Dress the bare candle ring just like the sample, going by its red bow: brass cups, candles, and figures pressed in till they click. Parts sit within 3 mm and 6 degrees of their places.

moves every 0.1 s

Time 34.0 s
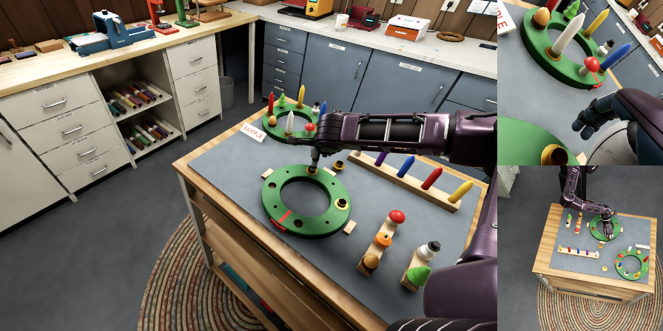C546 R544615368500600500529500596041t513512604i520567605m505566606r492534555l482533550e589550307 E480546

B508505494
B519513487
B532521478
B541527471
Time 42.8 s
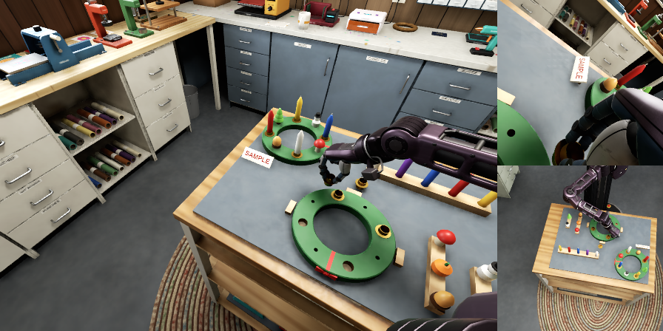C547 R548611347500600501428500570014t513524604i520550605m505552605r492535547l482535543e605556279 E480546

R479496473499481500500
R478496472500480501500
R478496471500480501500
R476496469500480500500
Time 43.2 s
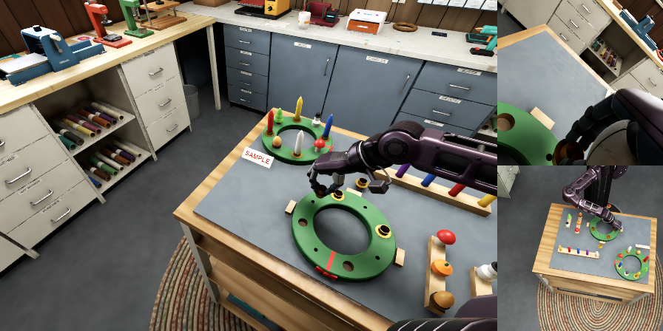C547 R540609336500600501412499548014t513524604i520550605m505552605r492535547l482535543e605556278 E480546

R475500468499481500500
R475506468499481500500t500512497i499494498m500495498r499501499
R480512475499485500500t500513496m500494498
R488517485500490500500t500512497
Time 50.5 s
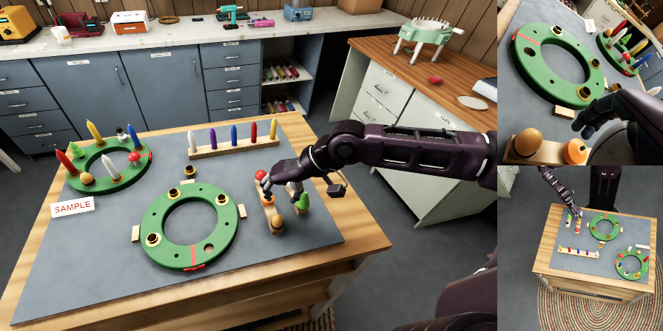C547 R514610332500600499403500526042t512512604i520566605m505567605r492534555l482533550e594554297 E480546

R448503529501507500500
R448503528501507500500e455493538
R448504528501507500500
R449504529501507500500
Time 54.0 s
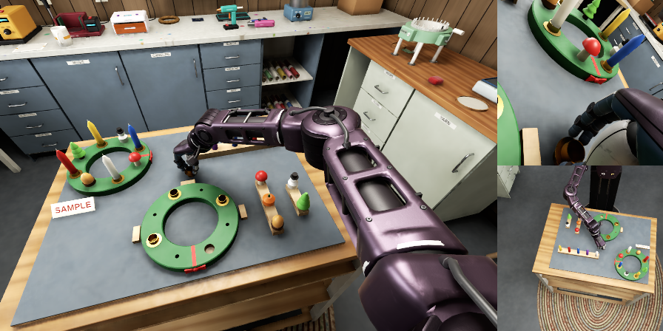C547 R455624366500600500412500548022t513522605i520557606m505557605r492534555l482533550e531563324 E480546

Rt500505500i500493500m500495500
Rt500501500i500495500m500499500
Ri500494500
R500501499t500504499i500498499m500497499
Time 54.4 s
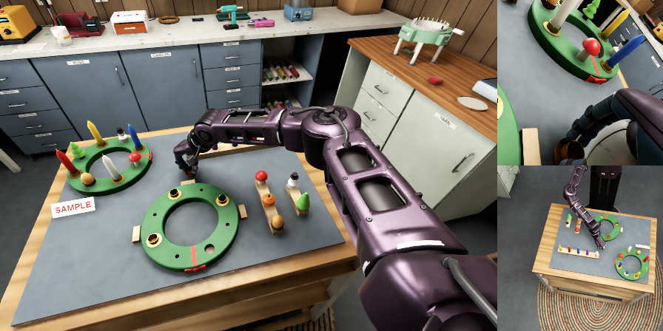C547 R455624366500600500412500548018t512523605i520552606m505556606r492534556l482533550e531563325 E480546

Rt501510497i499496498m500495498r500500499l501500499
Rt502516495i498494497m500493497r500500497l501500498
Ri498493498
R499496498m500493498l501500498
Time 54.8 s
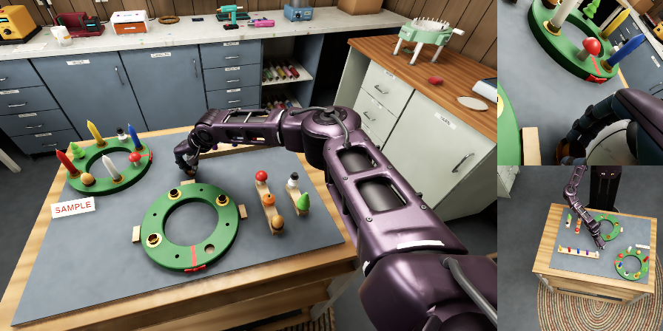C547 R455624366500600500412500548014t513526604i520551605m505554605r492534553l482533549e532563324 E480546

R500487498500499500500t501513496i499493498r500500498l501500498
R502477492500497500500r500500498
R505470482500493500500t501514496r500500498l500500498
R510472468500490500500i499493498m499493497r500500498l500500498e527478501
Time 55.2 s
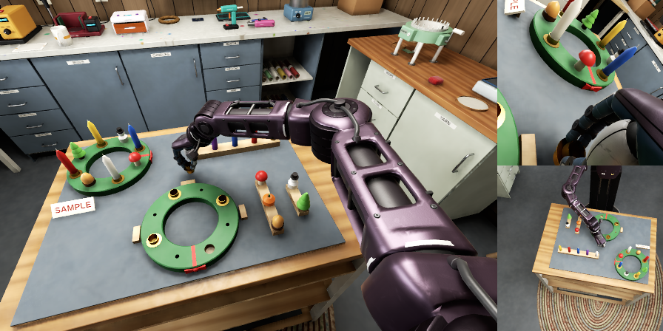C547 R456616363500600500410500544014t513526604i520551605m505554605r492534551l483533546e535558325 E480546

R515482456500487500500t501515496m499492497r500500498e532481498
R518494448500485500500r500500498l500500498
R519499445500483500500r500501498l500501498
R519501444499483499500
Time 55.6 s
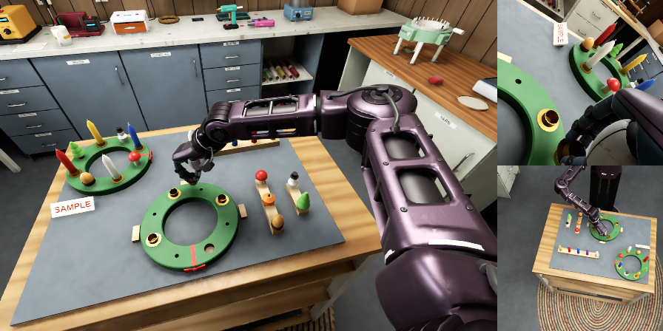C547 R463611345500600501404500526013t513526605i520551605m504554605r492534549l482533544e548553324 E480546

R519501443499483499500e526497494
R519501444499483500500e525495493
R519501444499484500500t501514495r499501499l500501499
R519502445499485499500
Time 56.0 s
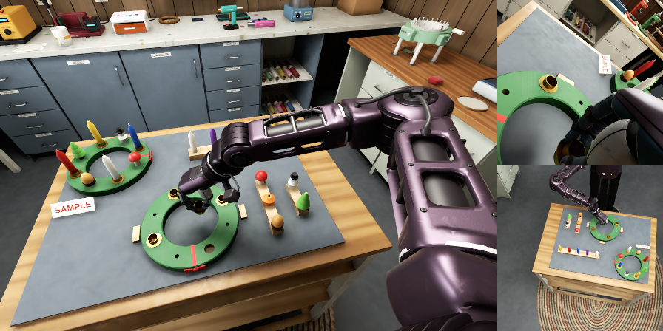C547 R470611323500600501400500504013t513526605i520551605m504554605r492535548l482534543e558552321 E480546

R517502449499488499500
R514507459499491500500
R508512475499495500500
R503513488
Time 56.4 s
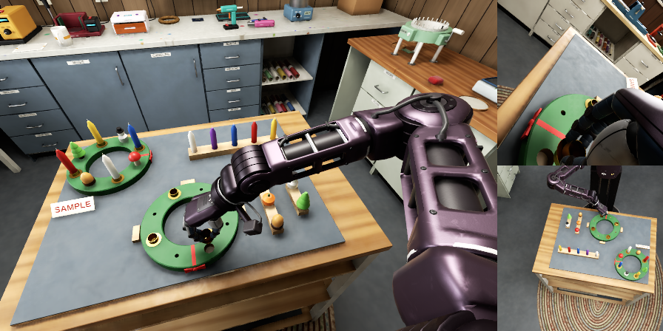C547 R476613308500600501400500491013t513526604i520551605m504554605r491535547l482535543e563554320 E480546

hold
hold
R499501499500499500500
hold
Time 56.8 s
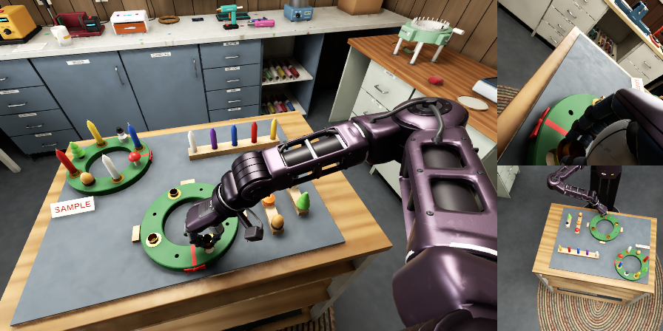C547 R476615307500600500400500491013t513526604i520551605m504554605r491535547l482535543e563556320 E480546

hold
R500505498500500503500
R500508497501500505500t500514495m500492496r500501499
R500510497
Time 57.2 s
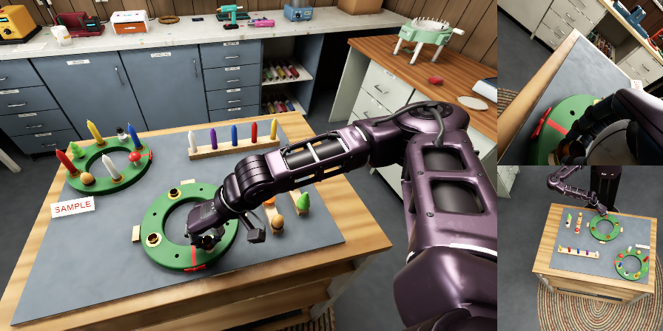C547 R476616306497600500401497490013t513526604i520551605m504554605r491535547l482535543e564557319 E480546

R500509498500500502500
R499509499
R499509499
R499510499
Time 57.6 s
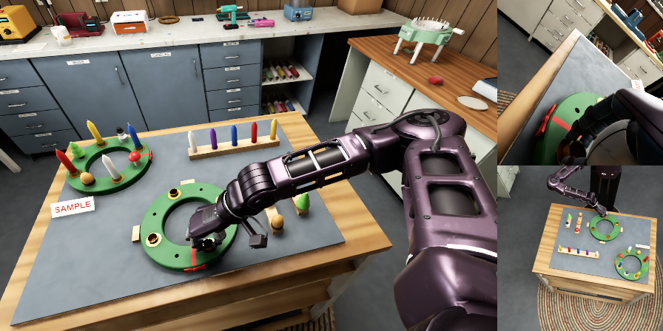C547 R476620306495600500401495490013t512526604i520550605m504554605r491536547l482535542e565560319 E480546

R500511499e499502500
Re500499500
hold
R499502499
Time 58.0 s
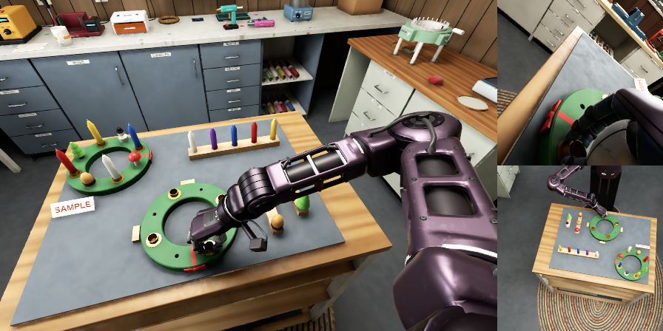C547 R477622306495600500401495490013t512526604i520550605m504554605r491536547l482535542e564561319 E480546

hold
hold
Rt500507498i499497499m500496499
R499501499t501500500i500501500m500499500
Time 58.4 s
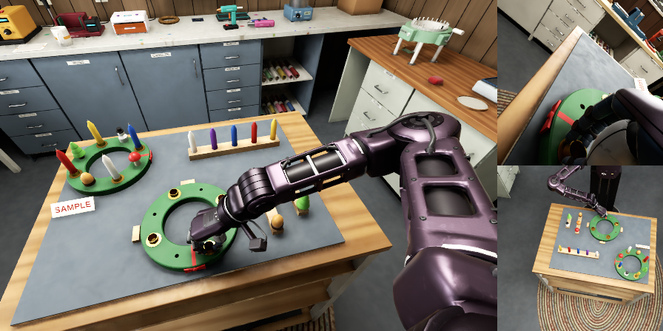C547 R476622306495600500401495490014t512526604i520550605m504555605r491536547l482535542e564561319 E480546

R500500499t500498500i500502500m500502500
R500498499t500496500i500504500m500504500
R500490500500502500500t500490500i501513500m500511500r500500501l500500501
R499481503500503500500t500490500i500514500m500511500r500498505l500499502
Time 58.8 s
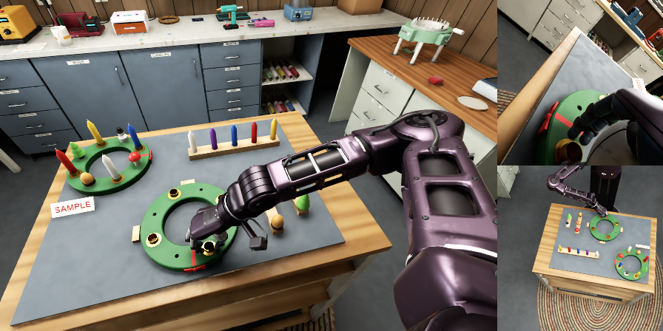C547 R477620306495600500400495492028t512519604i521559606m504562605r491536547l482535543e565560319 E480546

R501476517500508500500i500509500m501505500r500499504l500498505
R503476532500512499500i499503500r500498504l500499503
R504481545500517499500r500499504
R505487550500519499500t501500500r500499504l501500501
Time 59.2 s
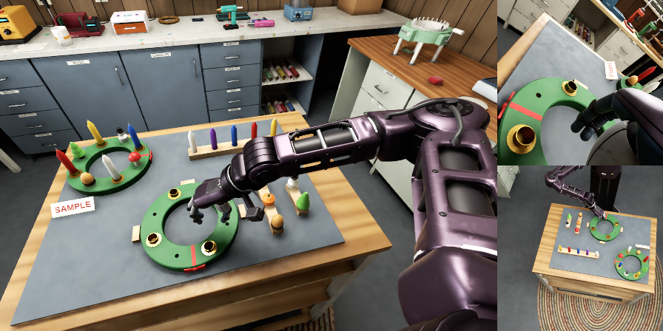C547 R478611320496600501401496509038t512514604i520565606m505565605r492533553l481533546e568555318 E480546

R505492550500520499500r500501503
R505493548500520499500r500500502l500500501e499491500
R504493546500520499500r500500501l500500501e498490501
R504492545500520499500l500500501
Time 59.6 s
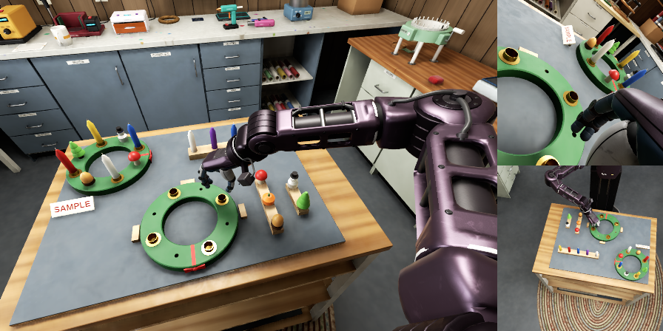C547 R480607339497600500407497536037t513514604i520565606m505564605r492534555l482533548e567551318 E480546

R504493543500519499500l500500501
R504493543500519499500l500500501
R504493544500520499500l500500501
R504493544501520500500
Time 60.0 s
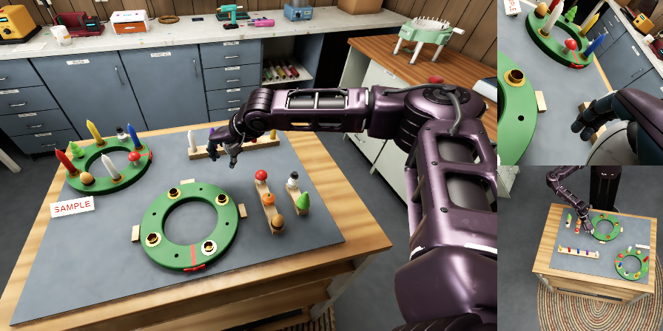C547 R482604357499600500420499560037t513514604i520565606m505564605r492534555l482533549e564550319 E480546

R505493545501520499500l501500501
R505493546500520499500e482493506
R505492549500520499500e477492507
R505492551501519499500
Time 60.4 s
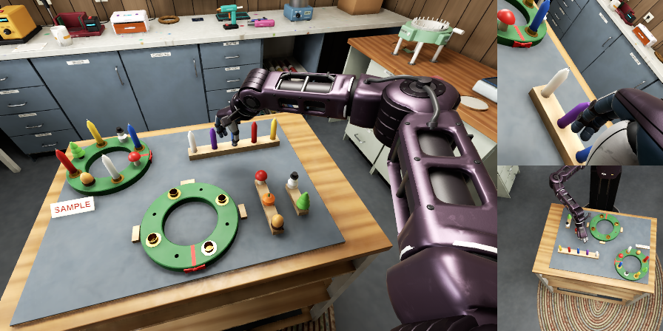C547 R485601377499600500439500579037t513514604i520565606m505564605r492534555l482533550e556549322 E480546

R505492552501518499500
R505493549501515499500
R503502534501510499500
R501510518501505499500
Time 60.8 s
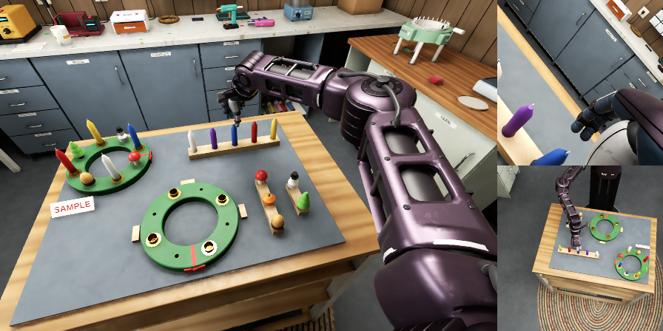C547 R487600393500600499454501589037t513514604i520565606m505564605r492534555l482533550e545550324 E480546

R500510505
hold
R500501499
hold
hold
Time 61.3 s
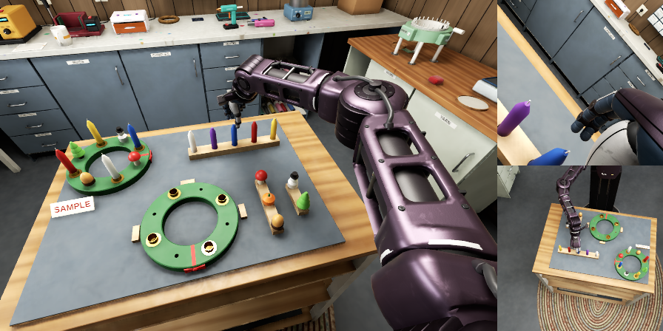C547 R487602394501600500454500589037t513514604i520565606m505564605r492534555l482533550e543552324 E480546

R498507498t500505500i500495500m500495500
R498514497500500501500
R498519497t500501500i500499500m500499500
R499519498t500506499i500497499m500497499r500500499
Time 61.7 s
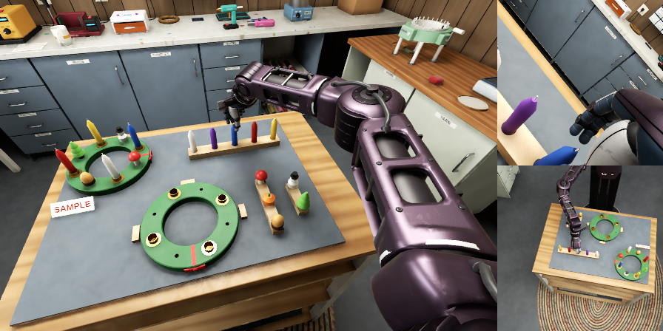C547 R486606394500600500454500589030t513518604i520561606m505560605r492534555l482533550e543554324 E480546

R499518499t500499500i500499500m500499500r500501500
R499516499t500505499i500496499m500496499r500500499
R499510499t501509498i499494499m500495499r500500498l500500498
Rt500499500i500501500m500501500r500500501l500500501
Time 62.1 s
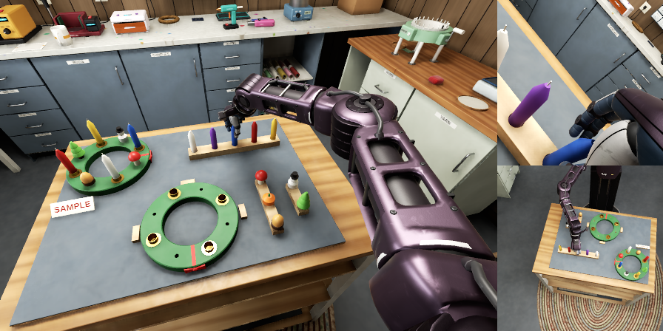C547 R486612394500600500454500589022t513522603i520557605m505557604r492534555l482533549e542557324 E480546

Rt500497501i500502501m500502501r500500501
Rl500500501
hold
hold
Rt500505500i500494500m500495500
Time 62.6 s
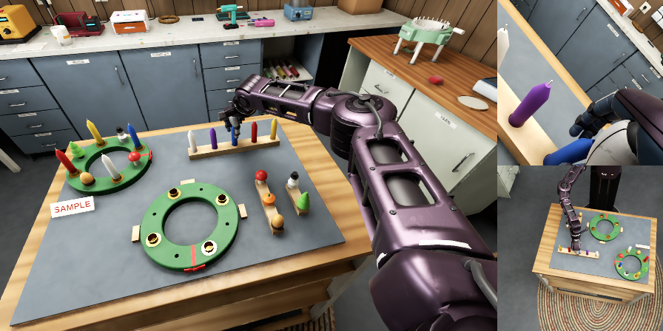C547 R486612394500600500454500589027t513520604i520559606m505559605r492534556l482533550e542557324 E480546

hold
Ri500494500m500495500
Rt500504500i500494500m500494500
Ri500494500m500495500
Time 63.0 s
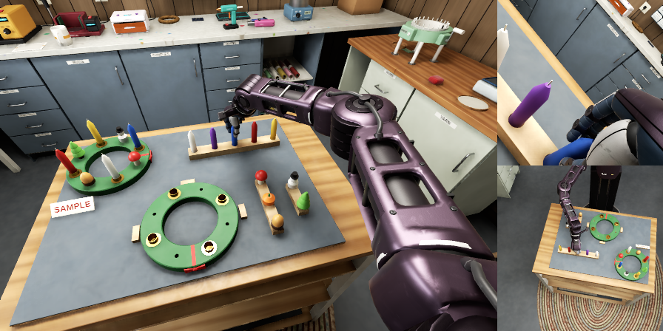C547 R486612394500600500454500589014t513525604i520551606m505553606r492534556l482533550e542557324 E480546

Rt500504500i500494500m500494500
Rt499499500i500493499m500500499
Rt500505499i500497499m500497499
Rt501511497i499496498m500495498r500500498l500500499
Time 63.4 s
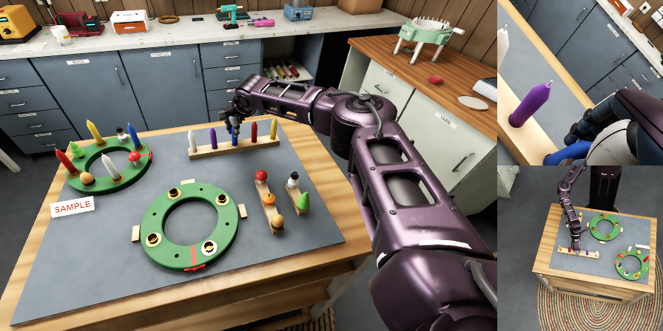C547 R486612394500600500454500589012t512524605i520547606m506551605r492534556l482533550e542557325 E480546

Rt502514496m499495498l500500498
R500496498t501512496r500500497l501500498
R500487498t501512496i499495498m499493497l501500498e502488501
R499477497500499500500t501511497i499494498r500500498l501500498
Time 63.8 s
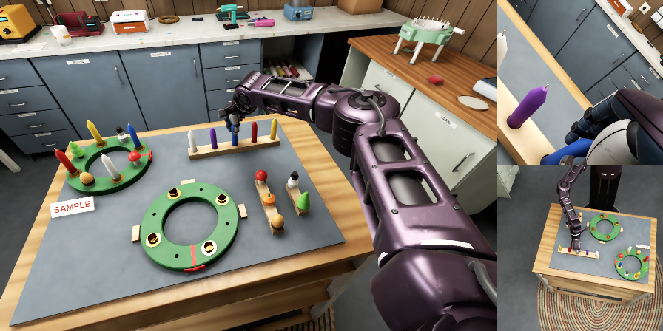C547 R486609394500600500454500589010t513527604i520548605m505551606r492534553l483533547e542556324 E480546

R499470494500496500500r500500498l500500498
R497471482500492500500
R496480465500487500500t500511497r500500498l500500498
R494489452500483500500
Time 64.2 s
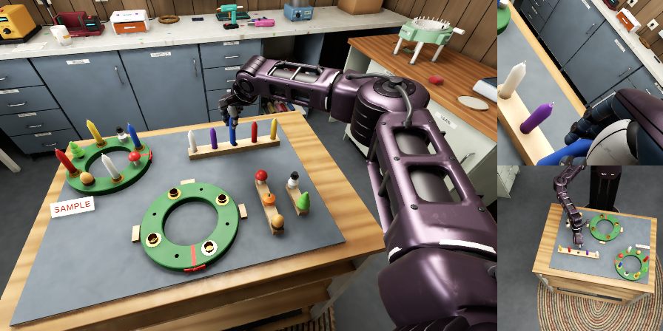C547 R485599385500600500443500582010t513526604i520548605m505550605r492533551l482533545e548550323 E480546

R494496447500481500500t500514496i498494498m500493497r500500498l500501498e531491492
R494499448500481500500t501515495i498493498m500492497r500501498
R493500451499481500500t501516495
R493500453499480500500i499492497l500501499
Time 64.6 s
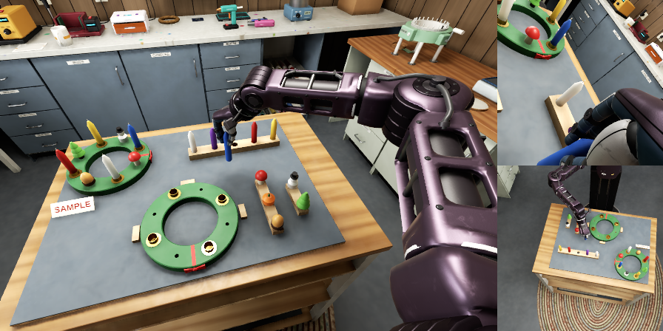C547 R483598366500600501424499565010t513527604i520548606m505550606r492534548l482534544e559548321 E480546

R494500454499480500500r500501499
R494500455499480500500m500491496
R494500455499480500500
R494500455499480500500e508496496
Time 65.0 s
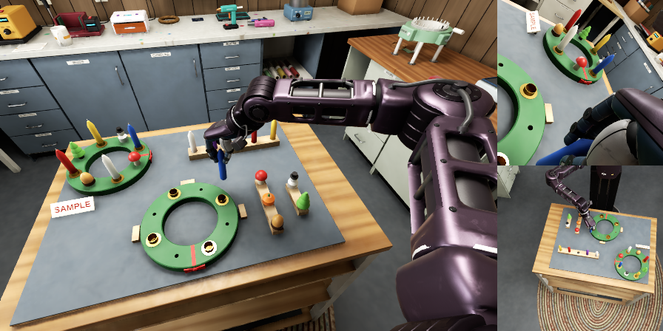C547 R481598349499600500409499543009t513527604i521547605m505550606r492535548l482535543e565549319 E480546

R494500455500481500500r499501499
R494500454500481500500
R494500453500480500500
R494500452499481499500
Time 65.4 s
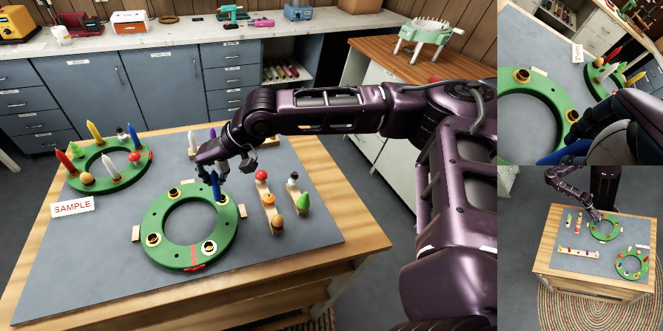C547 R479598331499600501402499517009t513526604i521547605m505550606r491536547l482535543e567548317 E480546

R493500449499481500500
R492500447499481500500
R493501447499483500500e494495502
R494505457499487500500e493497503
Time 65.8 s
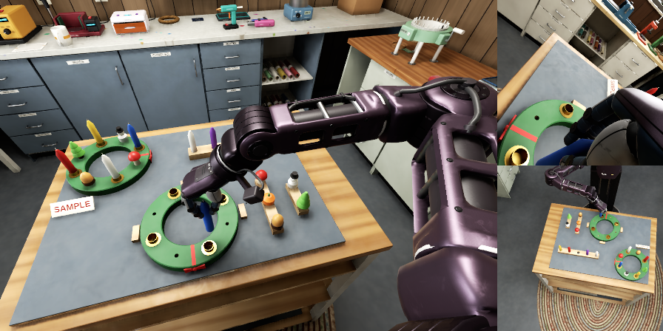C547 R476597311500600500400500493009t513526604i521547605m505550606r491536547l482535543e566547318 E480546

R496511474500493500500
R498513488
hold
R499503499499500500500
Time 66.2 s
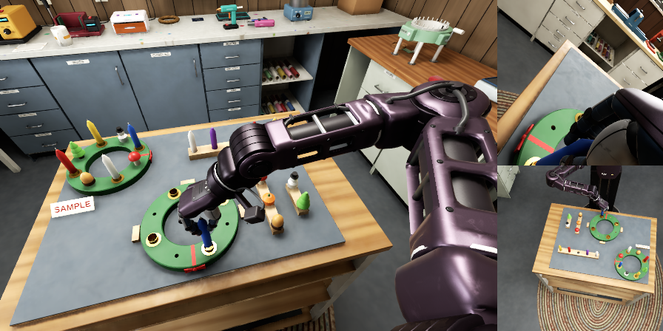C547 R476601306500600500401500489009t513526604i521547605m505550606r491536547l482535543e564549319 E480546

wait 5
R499501499
hold
hold
R500505499502500501500
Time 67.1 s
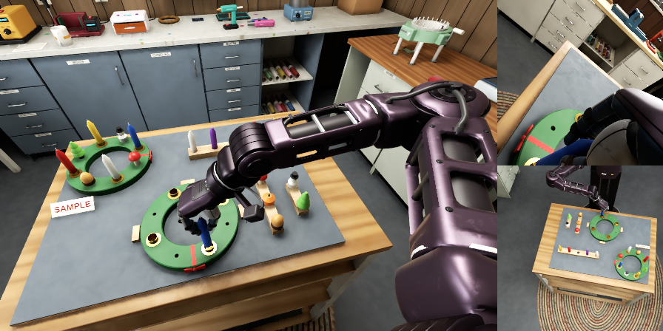C547 R476601306499600500401499489009t513526604i521547605m505550606r491536547l482535543e564549319 E480546

R501509499503500502500
R501511499
R500510499501500501500
R499510499
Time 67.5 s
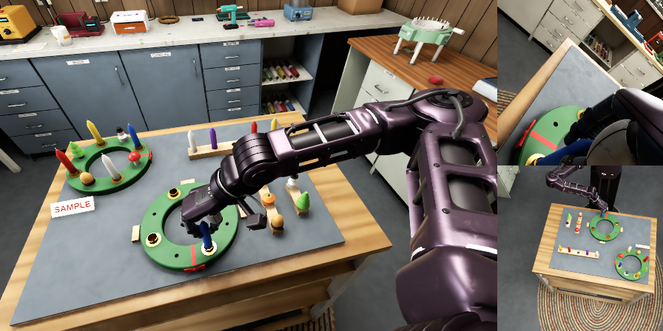C547 R476605307497600502401498489009t513526604i521547605m505550606r491536547l482535543e565552319 E480546

R499511498
R499512498
R499511499
R499508499
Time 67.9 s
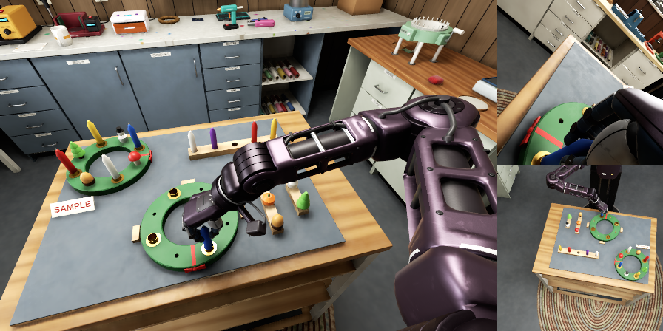C547 R476609306497600502401497489009t513527604i521547605m505550606r491536547l482535543e565554319 E480546

hold
hold
hold
R500502500t500512496i498495498m500493497
Rt500504499i499498499m500498499
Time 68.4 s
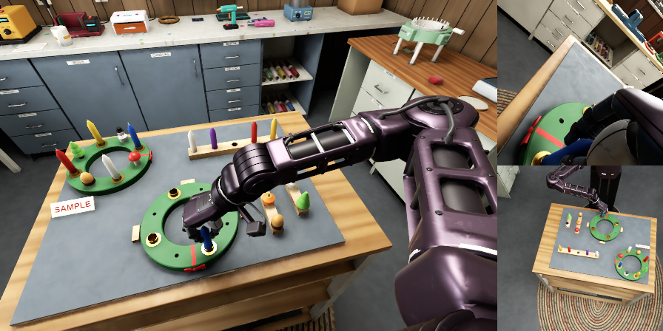C547 R476609307497600502401497489010t513526604i520547605m505550606r491536547l482535543e565555319 E480546

R500501500t500499500i500501500m500501500
R499499499t500497500i501503500m500503500
R499492499t500495500i500505500m500505500
R499483499t500486499i501515499m500515499r500500503l501498502
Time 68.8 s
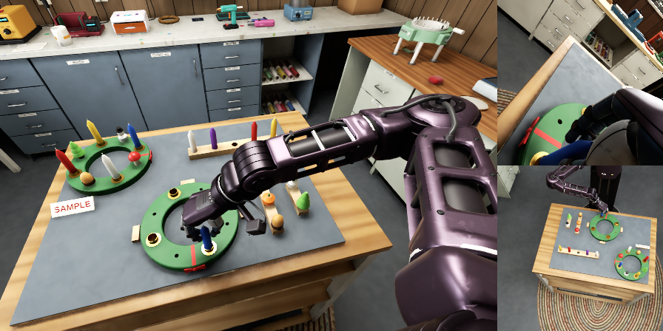C547 R476607307497600502401498489018t513522604i521551605m505555606r491536547l482535543e565554319 E480546

R500475499t500489500i499515500m500512500r500499503l501498503
R501472502500502500500t500494500m500508500r500498506l500499505
R507479517500507500500i499504500r500500503l500499503
R514488534499512500500r500500503e518490490
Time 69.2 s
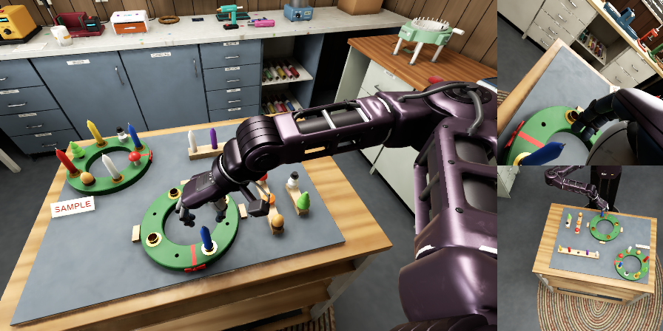C547 R478597311497600502400497495038t513514604i520564605m505565606r491535552l482533548e567549318 E480546

R519497545499516500500r500500502l500500501
R521500547500518500500l500500501
R519502545500519499500r500500502
R518501544500519499500l501500501
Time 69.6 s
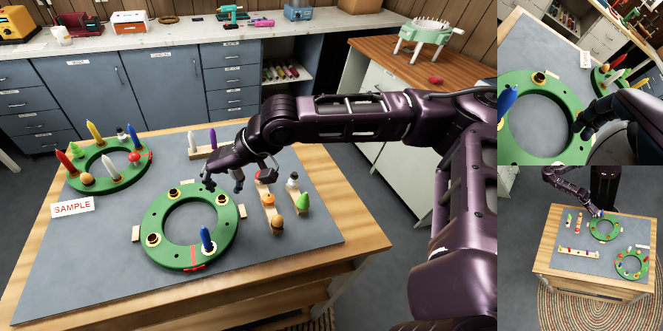C547 R486597329498600502402498520038t513514604i520564605m505565606r491534554l482533549e574548314 E480546

R517501542500519499500r500500501l501500501
R517501540500519500500l501500501
R517501539500520500500l500500501
R516501538500520500500
